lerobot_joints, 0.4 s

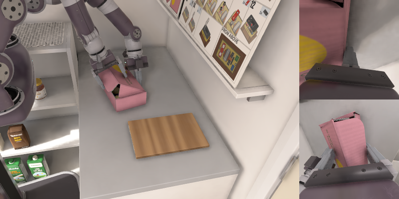R joints -35 35 17 108 -73 16 16, 441 6 100, 36 -6 -93, -93 1 -36, 94. L joints -10 69 0 72 35 40 -108, 563 21 39, 1 -38 -93, 100 0 0, 0. Torso joints 807. Base. Camera 223 -825 683, 33 71 -63, 92 -40 4
{"right_j1.pos": -34.9, "right_j2.pos": 34.8, "right_j3.pos": 17.3, "right_j4.pos": 107.6, "right_j5.pos": -72.9, "right_j6.pos": 15.6, "right_j7.pos": 16.2, "right_grip.pos": 100, "left_j1.pos": -9.5, "left_j2.pos": 68.5, "left_j3.pos": -0.1, "left_j4.pos": 72.3, "left_j5.pos": 34.9, "left_j6.pos": 40.4, "left_j7.pos": -107.5, "left_grip.pos": 0, "t1.pos": 807.4, "forward.pos": 0.0, "left.pos": 0.0, "turn_left.pos": 0.0}

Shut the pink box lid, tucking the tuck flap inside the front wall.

{"right_j1.pos": -32.0, "right_j2.pos": 42.9, "right_j3.pos": 6.3, "right_j4.pos": 107.0, "right_j5.pos": -56.7, "right_j6.pos": 15.8, "right_j7.pos": -3.2, "right_grip.pos": 92, "left_j1.pos": -9.6, "left_j2.pos": 68.3, "left_j3.pos": 0.0, "left_j4.pos": 72.7, "left_j5.pos": 35.1, "left_j6.pos": 40.4, "left_j7.pos": -107.9, "left_grip.pos": 0, "t1.pos": 807.4, "forward.pos": 0.1, "left.pos": 0.0, "turn_left.pos": 0.0}
